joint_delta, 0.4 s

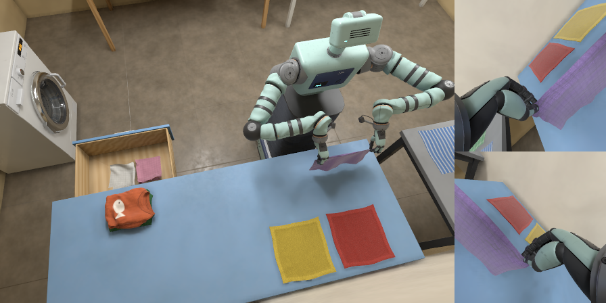R joints 63 56 -48 134 85 -120 119, 448 -142 981, 4 0 -100, 100 1 4, 0, tips 11 39 102, 19 42 104, 3 46 105. L joints 86 61 -73 133 83 -105 128, 446 122 982, 5 0 -100, -100 -1 -5, 0, tips 14 -36 103, 17 -48 105, 4 -48 104. Torso joints 237. Base. Camera 857 -675 2147, -42 9 -90, 21 98 0

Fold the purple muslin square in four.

R480490495483472520477500t506523486i497484491m501489495 L477491496481475521475500t501488495i499509497m500503499 B500500500
